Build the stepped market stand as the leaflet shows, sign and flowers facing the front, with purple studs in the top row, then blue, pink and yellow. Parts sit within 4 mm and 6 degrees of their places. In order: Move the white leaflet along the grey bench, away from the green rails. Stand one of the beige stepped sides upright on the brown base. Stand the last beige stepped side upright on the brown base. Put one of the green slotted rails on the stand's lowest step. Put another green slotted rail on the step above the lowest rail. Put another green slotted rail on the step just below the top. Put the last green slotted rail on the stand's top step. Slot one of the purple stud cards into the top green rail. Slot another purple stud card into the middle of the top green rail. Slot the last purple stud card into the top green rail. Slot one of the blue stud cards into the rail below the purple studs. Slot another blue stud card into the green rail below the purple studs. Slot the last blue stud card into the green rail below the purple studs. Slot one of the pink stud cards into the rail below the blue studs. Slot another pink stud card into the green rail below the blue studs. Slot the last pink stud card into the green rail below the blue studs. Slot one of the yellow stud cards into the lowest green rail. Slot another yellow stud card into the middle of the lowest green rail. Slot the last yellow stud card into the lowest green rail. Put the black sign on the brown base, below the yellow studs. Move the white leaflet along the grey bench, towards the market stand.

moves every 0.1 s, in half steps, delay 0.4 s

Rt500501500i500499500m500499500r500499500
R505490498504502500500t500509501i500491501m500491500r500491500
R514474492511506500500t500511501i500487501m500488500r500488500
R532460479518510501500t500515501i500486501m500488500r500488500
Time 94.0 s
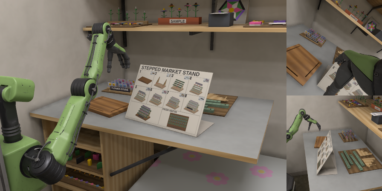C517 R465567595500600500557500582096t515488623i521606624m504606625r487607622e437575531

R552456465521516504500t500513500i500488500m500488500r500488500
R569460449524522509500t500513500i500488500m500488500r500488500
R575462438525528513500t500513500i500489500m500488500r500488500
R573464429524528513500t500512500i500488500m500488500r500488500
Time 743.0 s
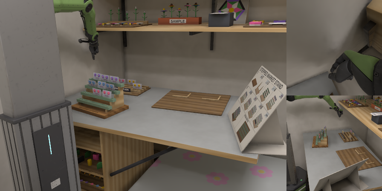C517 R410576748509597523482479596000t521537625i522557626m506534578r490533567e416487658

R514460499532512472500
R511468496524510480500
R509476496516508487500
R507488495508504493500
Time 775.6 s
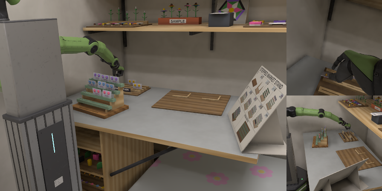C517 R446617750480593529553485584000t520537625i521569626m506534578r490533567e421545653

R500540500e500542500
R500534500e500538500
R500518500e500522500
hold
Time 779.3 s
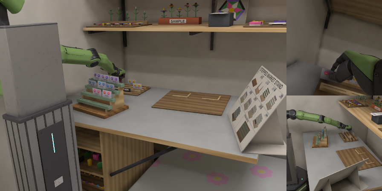C517 R450622757491585551553461575000t520537625i521558626m506534578r490533567e423562650

Rt501508498
Rt500505499
Rt500506498i499498499
Rt500507497
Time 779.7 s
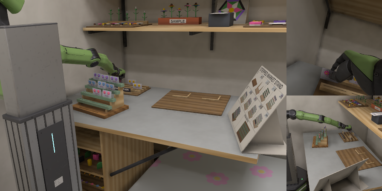C517 R450622757491585551553461575000t521541624i521557626m506534578r490533567e423562650

Rt500508496i499496498
Ri499495498
Ri500493497
hold
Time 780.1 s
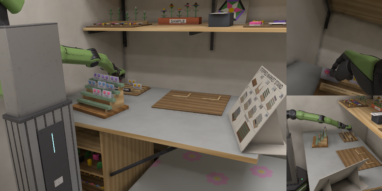C517 R450622757491585551553461575000t521546622i521559626m506534578r490533567e423562650

hold
R500494500
R500482500e500486500
R500466500e500470500
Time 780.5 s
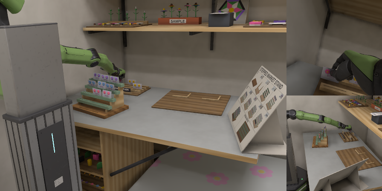C517 R450622757491585551553461575000t521547621i520559625m506534578r490533567e423562650

R499454498e500456500
R499452498e500454500
R499460498e499462498
R499474498e501478498
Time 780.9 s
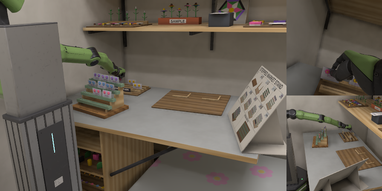C517 R450620758491585551553461575000t521547621i521559625m506534578r490533567e423560650

hold
hold
hold
hold
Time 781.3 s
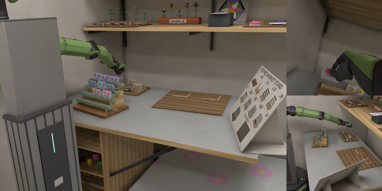C517 R450610757491585551553461575000t521547621i521559625m506534578r490533567e423551650

hold
R504482501499496502500
R507466504496496507500
R506468500495498518500
R503480495496500528500
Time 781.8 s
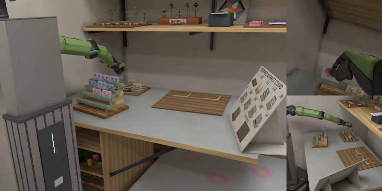C517 R450610757491585551553461575000t521547621i521559625m506534578r490533567e423550650

R503484495496502530500
R503484495496502528500
R501484496497502520500
R499486496497500511500
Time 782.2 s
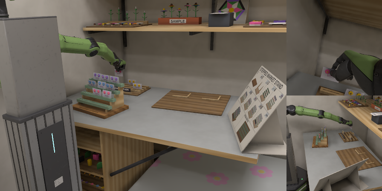C517 R451605758484586549554466577000t521547621i521559625m506534578r490533567e423546651

hold
hold
R500500500
hold
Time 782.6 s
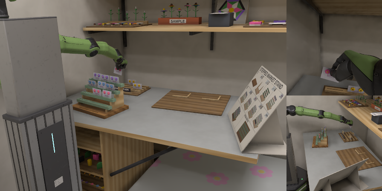C517 R451601756468582547561480577000t521547621i521559625m506534578r490533567e423547651

hold
B500500493
B499500479
R503500497 B499500463
R507498496501500502500 B499500450
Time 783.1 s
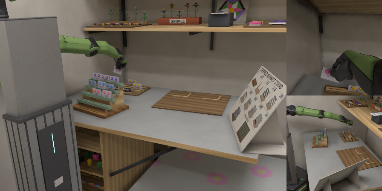C517 R450601756466582546561481577000t521547621i521559625m506534578r490533567e422546651

B499500440
R502498499 B498500433
B498500429
B498500429
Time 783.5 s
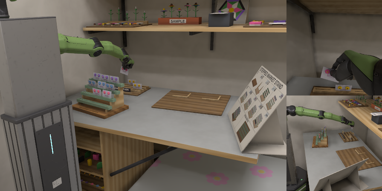C517 R467601749470582549567482572000t521547621i521559625m506534578r490533567e429546648

R501500497500502500500 B498500432
B498500438
R498498501 B499500448
R497498503 B499500460
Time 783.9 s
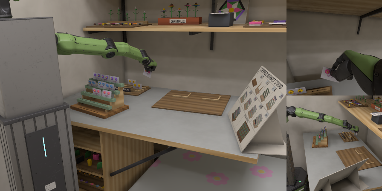C517 R510600723480582554580482557000t521547621i521559625m506534578r490533567e450547632

B499500474
R496498504 B499500488
R496498504 B494500489
B485500475
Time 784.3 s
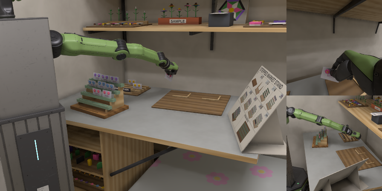C517 R541601694491582557589482541000t521547621i521559625m506534578r490533567e468547614

R501500493 B475501457
R507500487 B470501448
R505498488 B471501451
B478501463
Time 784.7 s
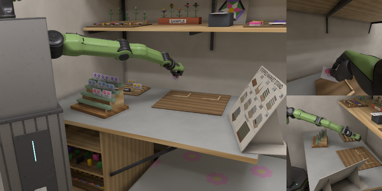C517 R549600685494582557591482536000t521547621i521559625m506534578r490533567e472546608

R494498508 B488500481
R492500511 B496500503
B496500522
B492500539
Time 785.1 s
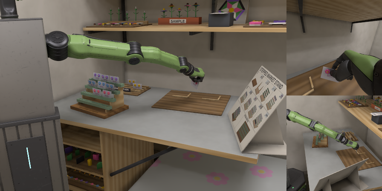C517 R575601644502581558596482523000t521547621i521559625m506534578r490533567e487547582

R497498500500498500500 B487500552
B485499561
B484499566
R497500503 B483499567
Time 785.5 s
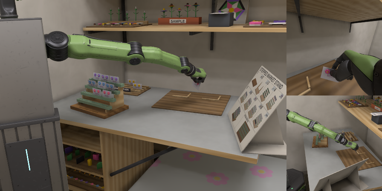C517 R573601647501582558595482525000t521547621i521559625m506534578r490533567e488546578

B484499564
B486499557
B489500545
R502500499 B492500530
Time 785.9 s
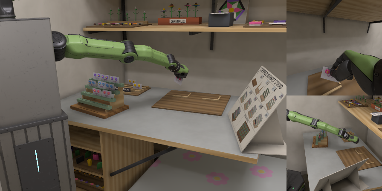C517 R548601676489582557588482543000t521547621i521559625m506534578r490533567e479546591

B496500514
R505500497
hold
R500498500
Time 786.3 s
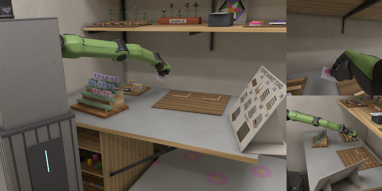C517 R524600696481582554581482556000t521547621i521559625m506534578r490533567e468546603

hold
hold
hold
R500496500
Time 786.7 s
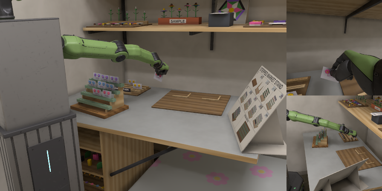C517 R522601697480582554580482557000t521547621i521559625m506534578r490533567e466547604

R500484500e500486500
R499470498e500470500
R497464499e500462500
R499470498e500470500
R500484500e500484500
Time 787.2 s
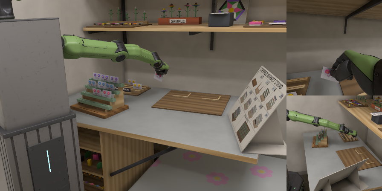C517 R522600697480582554580482557000t521547621i521559625m506534578r490533567e467547604

R500496500
hold
hold
hold
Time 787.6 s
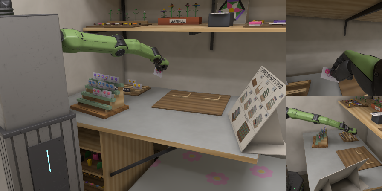C517 R522593697480582554580482557000t521547621i521559625m506534578r490533567e467540604

R492506510502498492500
R482516521505496482500
R465528531507494477500
R447532540506494472500
R421532550504492469500
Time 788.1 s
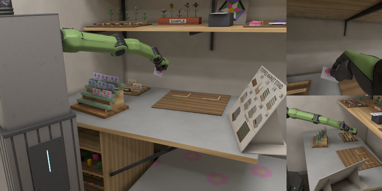C517 R522593697480582554580482557000t521547621i521559625m506534578r490533567e467540604

R399528554502492470500
R386518551501492476500
R382506546501492483500
R381498537500490488500
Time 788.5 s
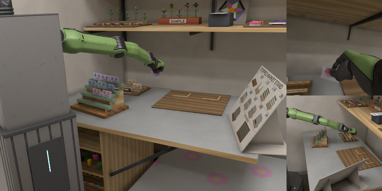C517 R516599704491582557573467559000t521547621i521559625m506534578r490533567e466543604

R379492529501490490500
R376486521500490493500
R375482512501488497500
R377478504502486499500
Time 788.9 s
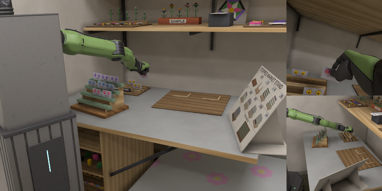C517 R492603715503582557562453563000t521547621i521559625m506534578r490533567e463547605

R380478493500488500500
R381478483501488502500
R381478476500486504500
R383480465502486506500
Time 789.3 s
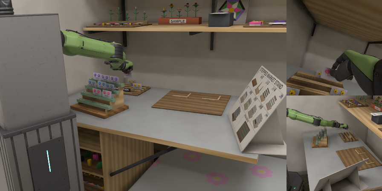C517 R465600720503582558554450567000t521547621i521559625m506534578r490533567e461549607

R387484453500488507500
R393486442498488508500
R398490432499488510500
R406494422498488511500
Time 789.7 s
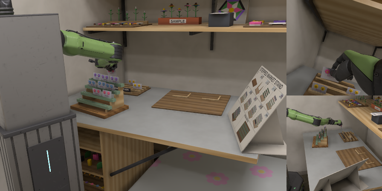C517 R439595717497581559548450572000t521547621i521559625m506534578r490533567e461549607

R413500415496490512500
R423504404493492511500
R437508396491496513500
R453512388489500512500
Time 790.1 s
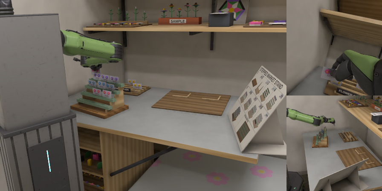C517 R415591705488581558545452576000t521547621i521559625m506534578r490533567e461549607

R467516381488502510500
R492520379485510507500
R519522384485518502500
R553524400487528491500
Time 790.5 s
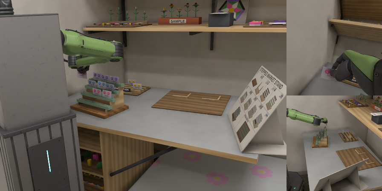C517 R397591684477581554544459580000t521547621i521559625m506534578r490533567e463548606

R580526424488534481500
R578526451491532478500
R567522474493526481500
R546520490494518487500
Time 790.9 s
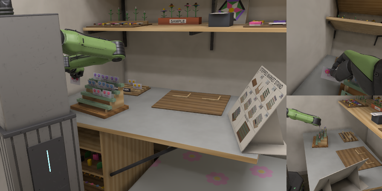C517 R395594658477584548552469579000t521547621i521559625m506534578r490533567e465546604

R528516499496510493500
R514510500498504497500
R504504500
hold
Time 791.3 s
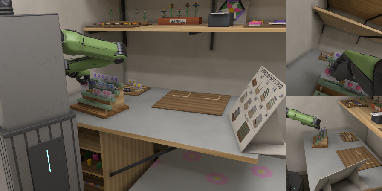C517 R411599646499589546564465568000t521547621i521559625m506534578r490533567e467549600

hold
hold
hold
hold
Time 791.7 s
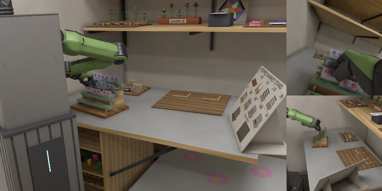C517 R415601646504589545566464566000t521547621i521559625m506534578r490533567e467550599

R502500499
hold
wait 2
R499498498
R498496497
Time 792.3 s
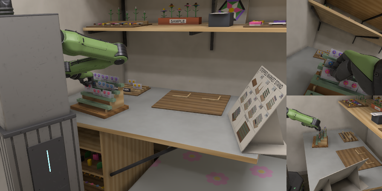C517 R415602646504589545566464566000t521547621i521559625m506534578r490533567e467550599

R498498497
hold
hold
R500502500
R500504500498500501500
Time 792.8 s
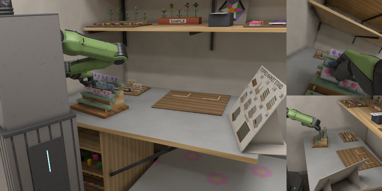C517 R415601645504589544566464566000t521547621i521559625m506534578r490533567e467550599

R500506500
R500506500498500501500
R500506500498500501500
R498504501498500501500
R497502502498500501500
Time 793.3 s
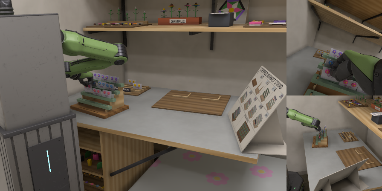C517 R415602645504590544566465566000t521547621i521559625m506534578r490533567e467550599

R497502502499500503500
R500504500503500505500
R504504500505500508500
R507504500507500507500
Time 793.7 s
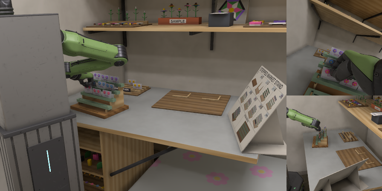C517 R415603646503590543566466567000t521547621i521559625m506534578r490533567e468551598

R507504500506500506500
R504502500
hold
R502500499
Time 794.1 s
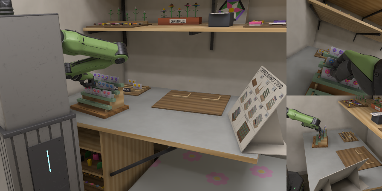C517 R415604646499589545568467566000t521547621i521559625m506534578r490533567e468548599

hold
hold
hold
R500504500
R500512500e500510500
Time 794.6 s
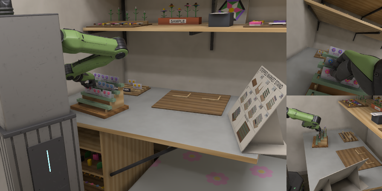C517 R416604646498588547569467565000t521547621i521559625m506534578r490533567e467543602

R500512500e498512501
Re500508500
hold
hold
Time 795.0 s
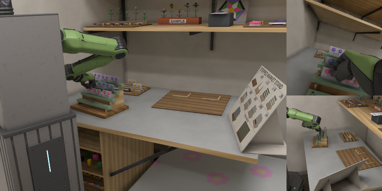C517 R416605646498588547569467565000t521548621i521559625m506534578r490533567e467543602

hold
Rt502493502i500498500
Rt503486504i500495500
Rt504480505
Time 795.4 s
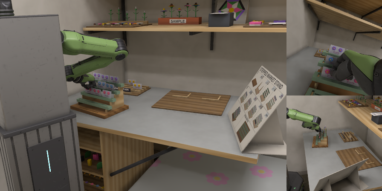C517 R416606646498588547569467565000t521548621i521559625m506534578r490533567e467545602

Rt504479504i500495499
Rt501491502i501500500
Rt497505499i500502500
Rt496511498
